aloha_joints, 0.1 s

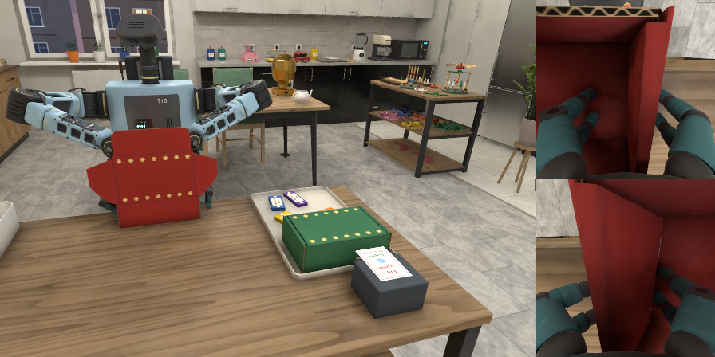R joints 105 31 -114 101 99 -73 -24, 459 -105 816, 0 -2 -100, 0 100 -2, 58, tips 18 -24 109, 19 51 130, -19 45 127, -19 -24 109. L joints 107 30 -116 102 101 -71 -24, 454 103 817, 0 2 -100, 0 100 2, 76, tips 19 46 131, 19 -46 131, -19 -46 131, -19 46 131. Torso joints 586. Base. Camera 1531 31 1371, -88 27 -40, 28 96 2
[1.867, 0.523, -2.031, 1.773, 1.764, -1.242, -0.417, 0.68, 0.019, 0.046, 0.131, 0.019, -0.046, 0.131, -0.019, -0.046, 0.131, -0.019, 0.046, 0.131, 1.831, 0.536, -1.995, 1.756, 1.736, -1.270, -0.422, 0.52, 0.018, -0.024, 0.109, 0.019, 0.051, 0.130, -0.019, 0.045, 0.127, -0.019, -0.024, 0.109, 0.586, 0.000, 0.000, 0.000]

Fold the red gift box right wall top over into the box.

[1.860, 0.492, -2.047, 1.761, 1.748, -1.250, -0.396, 0.74, 0.019, 0.046, 0.131, 0.019, -0.053, 0.131, -0.019, -0.043, 0.132, -0.019, 0.046, 0.131, 1.822, 0.561, -1.995, 1.768, 1.728, -1.248, -0.433, 0.48, 0.019, -0.023, 0.109, 0.019, 0.041, 0.131, -0.019, 0.037, 0.127, -0.019, -0.019, 0.108, 0.585, 0.000, 0.000, 0.000]
